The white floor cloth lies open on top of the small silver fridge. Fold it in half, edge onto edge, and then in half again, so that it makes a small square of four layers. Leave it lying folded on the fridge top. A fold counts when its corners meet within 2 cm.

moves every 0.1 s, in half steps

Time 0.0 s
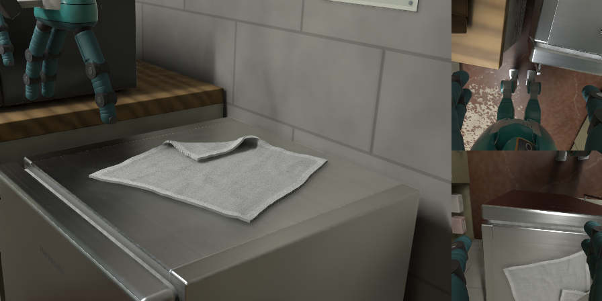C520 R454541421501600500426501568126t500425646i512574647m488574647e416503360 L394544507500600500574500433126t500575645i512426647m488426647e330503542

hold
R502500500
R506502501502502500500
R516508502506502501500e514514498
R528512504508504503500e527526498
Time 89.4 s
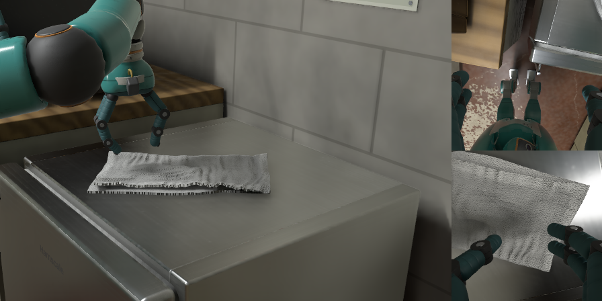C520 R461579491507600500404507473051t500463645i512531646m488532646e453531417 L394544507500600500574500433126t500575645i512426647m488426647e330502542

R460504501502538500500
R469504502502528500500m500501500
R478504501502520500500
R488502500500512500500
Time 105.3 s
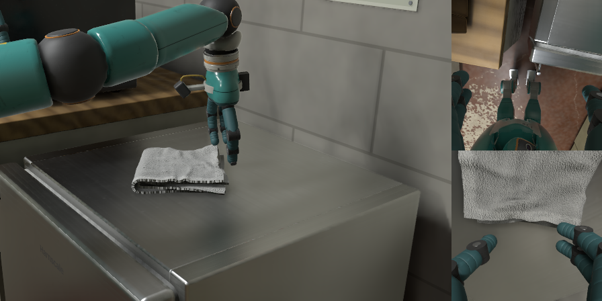C520 R503582494509599510476493597070t500456646i512543647m488543647e451535431 L394544507500600500574500433126t500575645i512426647m488426647e330503542

R489534505498506500500
R490526503500512500500
R494520499500512500500
R496514497500508502500
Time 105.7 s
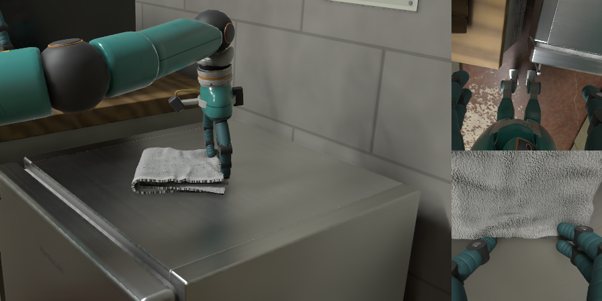C520 R501588495510599508482493598070t500456646i512543647m488543647e452537430 L394544507500600500574500433126t500575645i512426647m488426647e330503542

R498508500
R500506502500500500500
hold
R500504500
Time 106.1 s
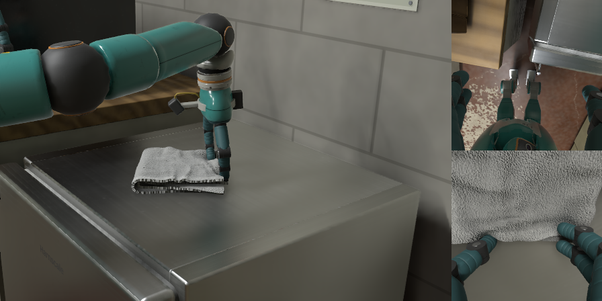C520 R501589495509599508484493598070t500456646i512543647m488543647e452538430 L394544507500600500574500433126t500575645i512426647m488426647e330502542

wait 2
R500502498t500498500i500503500m500502500
R501502496t500495500i500505500m500504500
R501504496t500494500i500506500m500504500
R501504496498500500500t500494500i500506500m500504500
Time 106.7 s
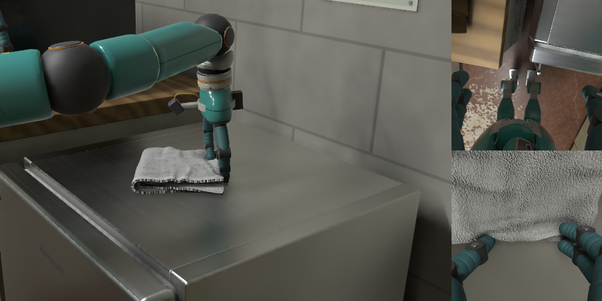C520 R501589494509599508484493598075t500453646i512546647m488546647e452538429 L394544507500600500574500433126t500575645i512426647m488426647e330503542

R501502496t500493500i500507500m500504500
R501500496t500493499i500508500m500504500
R503490496t500493499i500508500m500504500
R505476497t500494499i500508500m500504500
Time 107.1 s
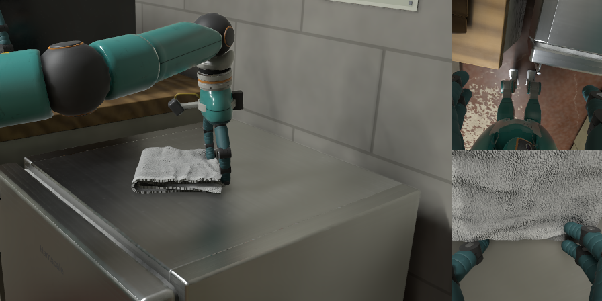C520 R501589493509599508484494598088t500446645i512552647m488550647e452538429 L394544507500600500574500433126t500575645i512426647m488426647e330503542

R506460499t500498500i500507499
R510448501i500503500m500504500
R512452502498500500500t500500501i500499500
R512464502
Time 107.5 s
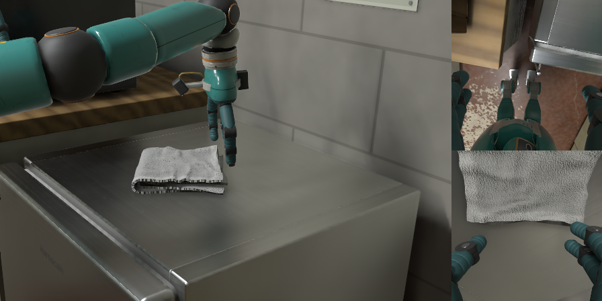C520 R503580493509599508483494598095t500444645i512558646m488553647e451534433 L394544507500600500574500433126t500575645i512426647m488426647e330502542

R508480499
hold
hold
hold
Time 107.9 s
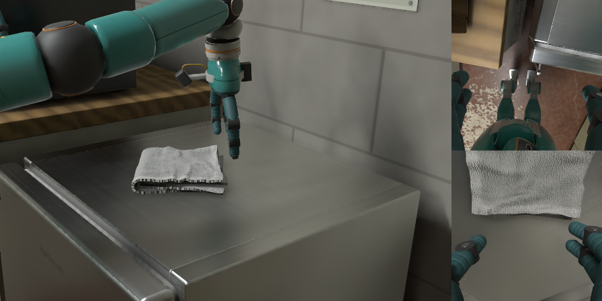C520 R504577493509599507483495598095t500443646i512556646m488555647e450533435 L394544507500600500574500433126t500575645i512426647m488426647e330502542

R503504505498508500500t500506500i500495500m500496500
R505510507498516500500
R505520509496520499500i500495500m500496500
R507528507496522499500i500497500m500497500
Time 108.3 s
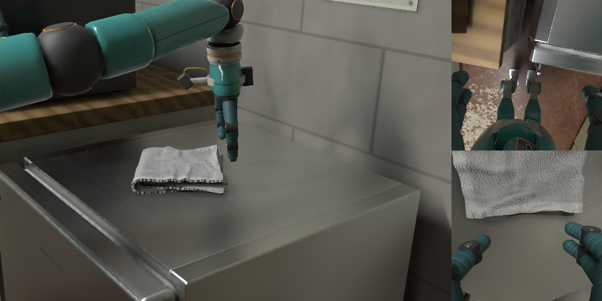C520 R505580494510599503495497600085t500449646i512551646m488551647e449534438 L394544507500600500574500433126t500575645i512426647m488426647e330502542

R503534505494520499500
R498536502494516499500t500499500i500497500m500498500
R492534501496512499500t500508500i500491500m500492500
R490528499498508500500t500501500i500497500m500498500
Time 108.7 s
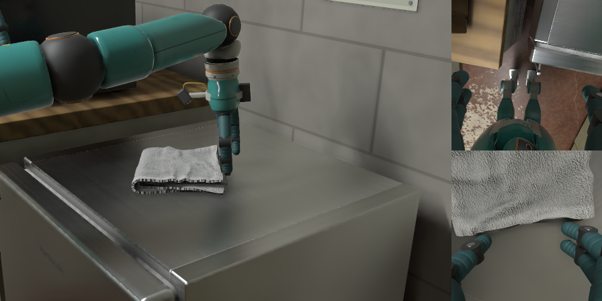C520 R504587495510599499507501600077t500452646i512546646m488546647e448537441 L394544507500600500574500433126t500575645i512426647m488426647e330503542

R492522497i500502500m500501500
R494518499i500504500
R498512502498500500500
R500508500
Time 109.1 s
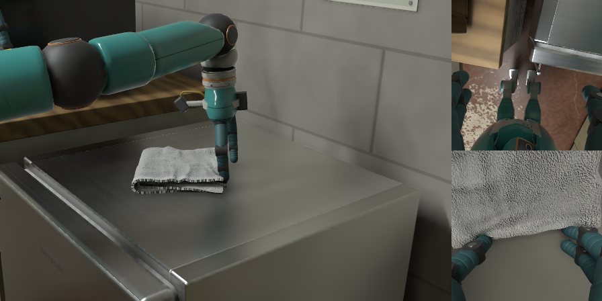C520 R503590495511599498508502600081t500450646i512548646m488548647e449539439 L394544507500600500574500433126t500575645i512426647m488426647e330502542

Ri500502500
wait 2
Rt500496500i500505501m500502500
R500504498t500494500i500507501m500504500
R499504496t500493499i500508500
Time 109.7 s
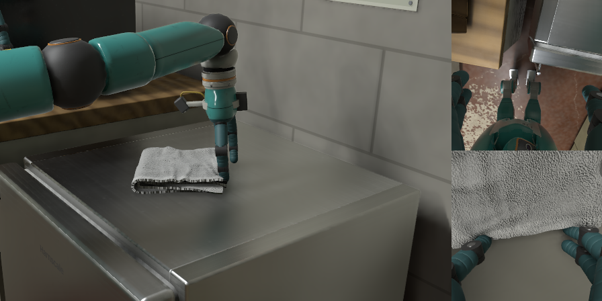C520 R503590494511599498508502600085t500448646i512550647m488550647e449539439 L394544507500600500574500433126t500575645i512426647m488426647e330503542

R499504496t500494499i500507499m500504500
R501504496t500494499i500508499m500503500
R503502496498498502500t500495499i500507499m500503499
R506492497t500495500i500508500m500503500
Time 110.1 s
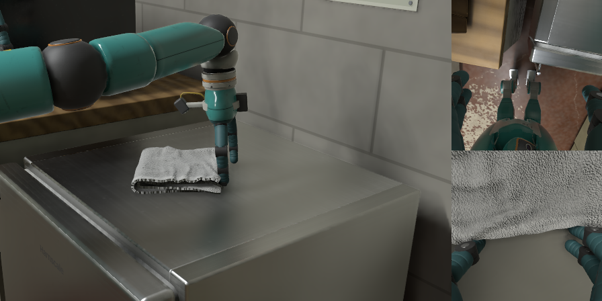C520 R504590493510599498507502600096t500442645i512557646m488554647e450539438 L394544507500600500574500433126t500575645i512426647m488426647e330503542

R510478499500500500500m500504500
R514462500502498498500t500499501i500506500m500504500
R512450502504492499500t500499501i500501500m500504500
R506450501504486501500i500499500
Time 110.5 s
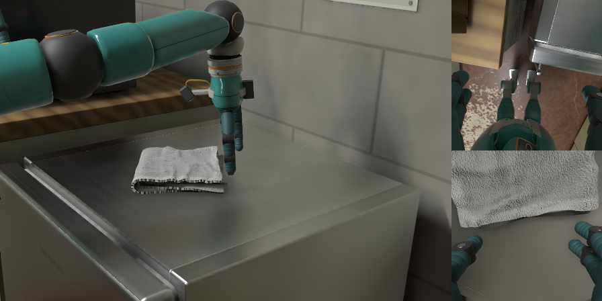C520 R506583493510599499504500600105t500439645i512563646m488558647e448536441 L394544507500600500574500433126t500575645i512426647m488426647e330503542

R500456500504484501500i500497500
R498474500i500498500
Rm500501500
hold
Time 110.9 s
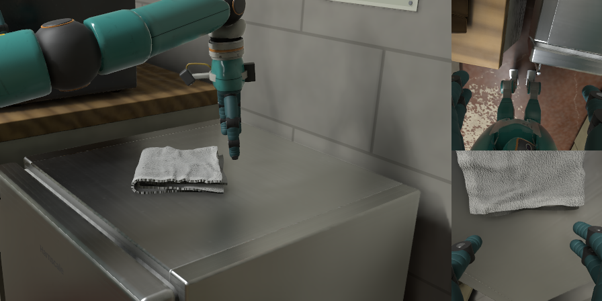C520 R506577493510599502497498600106t500438646i512561646m488560647e447533441 L394544507500600500574500433126t500575645i512426647m488426647e330502542

hold
R489508494504498501500t500494500i500507500m500507500
R475514489506496501500
R474520484506498501500t500495500i500505500
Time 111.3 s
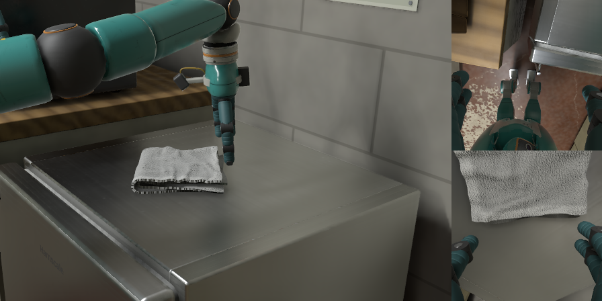C520 R503579492510599504496496600115t500433646i512566646m488566647e450533433 L394544507500600500574500433126t500575645i512426647m488426647e330503542

R477528489504500501500e515504452
R486534496502502500500e508504473
R494534497502502500500
R498530498
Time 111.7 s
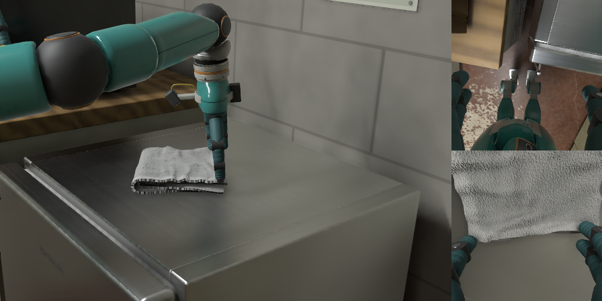C520 R500586491511599506496494600119t500432646i512567646m488567647e453535426 L394544507500600500574500433126t500575645i512426647m488426647e330503542

R500524498
R498518500
R500512500
R500506500
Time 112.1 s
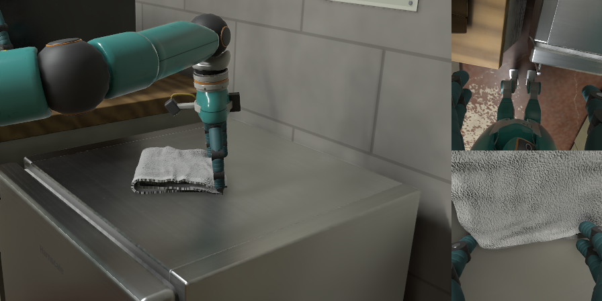C520 R500589491510599507496494600119t500432646i512567646m488567647e453536425 L394544507500600500574500433126t500575645i512426647m488426647e330503542

hold
hold
R500490500t500496500i500503500m500503500
R500474500i500504500
R500452502498494502500
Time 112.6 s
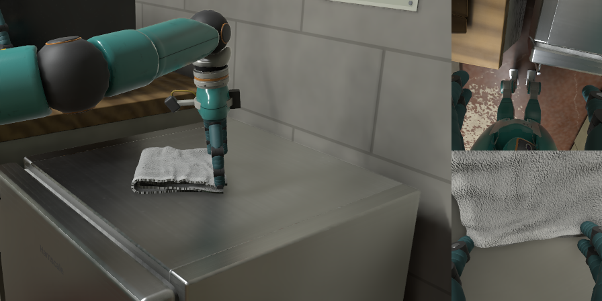C520 R500587491510599507496494600124t500429646i512570646m488570647e453535425 L394544507500600500574500433126t500575645i512426647m488426647e330503542

R496432501498488502500i500501500
R484412500497484504500t500501500
R468404498495482503500t500501500i500499500
R446410497495480503500
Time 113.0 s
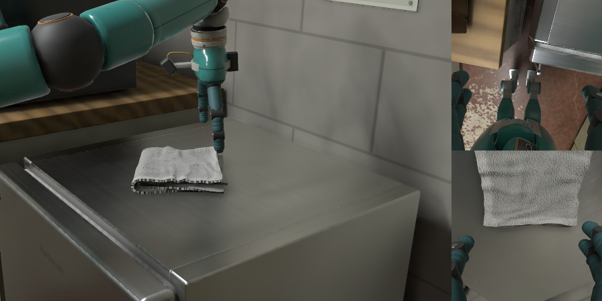C520 R496569490507600505485496599125t500429646i512571646m488570647e451528428 L394544507500600500574500433126t500575645i512426647m488426647e330503542

R426426494495480503500
R413444490495480505500
R402458491495480505500
R396472490495480505500
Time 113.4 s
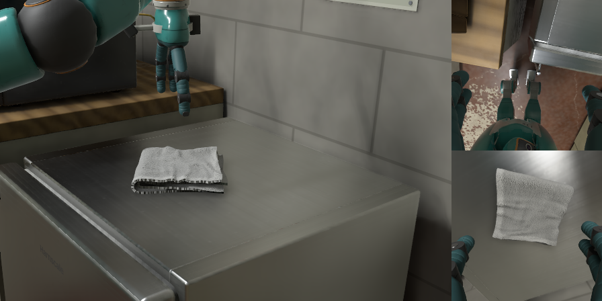C520 R481557489504600503472498596125t500429646i512570646m488570647e450522422 L394544507500600500574500433126t500575645i512426647m488426647e330503542

R394480490495482505500e494474469
R403486489495482505500e491472475
R415490490497484506500e493478481
R434496493497488504500e492478487
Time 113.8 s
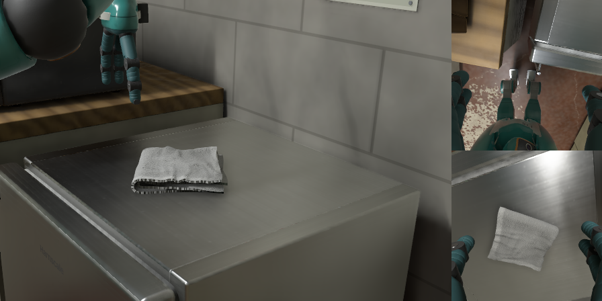C520 R457552487501600501457500590125t500429646i512570646m488570647e449517416 L394544507500600500574500433126t500575645i512426647m488426647e330503542

R454498496497492504500
R474500498
hold
hold
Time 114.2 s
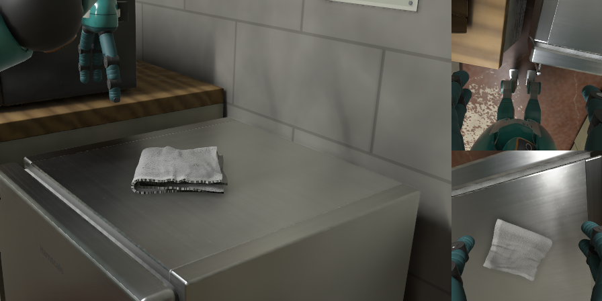C520 R450552486500600500454500589125t500429646i512570646m488570647e448515415 L394544507500600500574500433126t500575645i512426647m488426647e330503542

hold
hold
hold
hold
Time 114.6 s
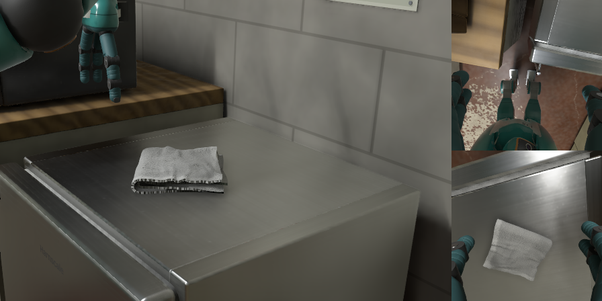C520 R450552486500600500454500589125t500429646i512570646m488570647e448515415 L394544507500600500574500433126t500575645i512426647m488426647e330503542

hold
hold
hold
hold
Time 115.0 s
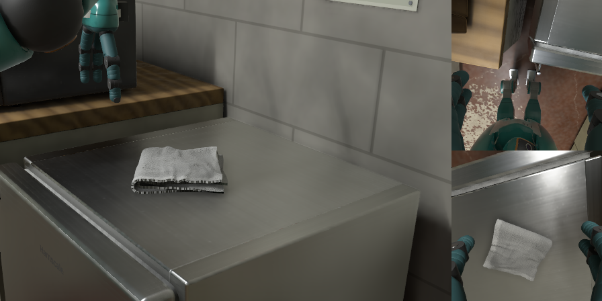C520 R450552486500600500454500589125t500429646i512570646m488570647e448515415 L394544507500600500574500433126t500575645i512426647m488426647e330503542

done
